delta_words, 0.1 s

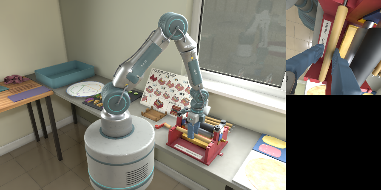R 285 733 1028, 0 100 1, 65 -1 76, 28. Base. Camera 838, 0 43 90, 100 0 0

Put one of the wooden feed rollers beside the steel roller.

R right 1 open 7 B500500500
